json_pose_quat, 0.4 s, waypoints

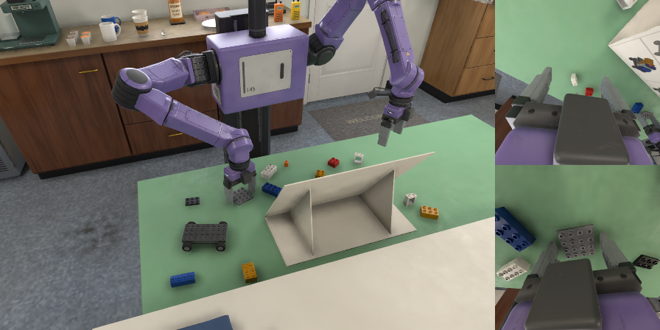R 374 -198 14, 0 -1 -100, 28 -96 1, 82. L 450 319 162, 0 0 -100, 39 -92 0, 94. Base. Camera 1169 -444 787, -75 26 -62, 35 94 -3
{"right": {"position": [0.374, -0.198, 0.014], "rotation": [0.004, 0.990, 0.140, -0.001], "gripper": 0.082}, "left": {"position": [0.450, 0.319, 0.162], "rotation": [0.001, -0.980, -0.199, -0.002], "gripper": 0.094}, "base": [0.000, 0.000, 0.000]}

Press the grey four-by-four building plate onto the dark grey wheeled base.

{"right": {"gripper": 0.051}, "base": [0.000, 0.000, 0.001]}
